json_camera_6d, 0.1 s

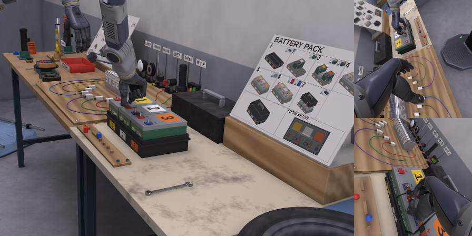R -161 -40 1403, -5 95 32, 31 -29 91, 7, tips 18 31 106, 18 63 108, 6 43 74, -10 41 66, -21 39 59. L -409 -288 1641, -24 84 48, -68 -50 54, 85, tips 15 3 124, 21 -97 125, 4 -97 125, -12 -98 122, -27 -94 107. Base. Camera 534, 6 -94 -32
{"right": {"position": [-0.161, -0.040, 1.403], "rotation": [-0.950, -0.144, 0.277, 0.308, -0.291, 0.906], "gripper": 0.007, "thumb": [0.018, 0.031, 0.106], "index": [0.018, 0.063, 0.108], "middle": [0.006, 0.043, 0.074], "ring": [-0.010, 0.041, 0.066], "little": [-0.021, 0.039, 0.059]}, "left": {"position": [-0.409, -0.288, 1.641], "rotation": [-0.695, 0.197, -0.691, -0.678, -0.500, 0.539], "gripper": 0.085, "thumb": [0.015, 0.003, 0.124], "index": [0.021, -0.097, 0.125], "middle": [0.004, -0.097, 0.125], "ring": [-0.012, -0.098, 0.122], "little": [-0.027, -0.094, 0.107]}, "base": [0.000, 0.000, 0.000]}

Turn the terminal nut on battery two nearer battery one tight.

{"right": {"position": [-0.160, -0.042, 1.406], "rotation": [-0.991, -0.017, -0.135, -0.122, -0.333, 0.935], "gripper": 0.007, "thumb": [0.018, 0.031, 0.106], "index": [0.018, 0.064, 0.108], "middle": [0.006, 0.043, 0.074], "ring": [-0.010, 0.041, 0.065], "little": [-0.021, 0.039, 0.059]}, "left": {"position": [-0.409, -0.288, 1.642], "rotation": [-0.695, 0.197, -0.691, -0.678, -0.499, 0.539], "gripper": 0.085, "thumb": [0.015, 0.003, 0.124], "index": [0.021, -0.097, 0.125], "middle": [0.004, -0.097, 0.125], "ring": [-0.012, -0.098, 0.122], "little": [-0.028, -0.097, 0.106]}, "base": [0.000, 0.000, 0.000]}
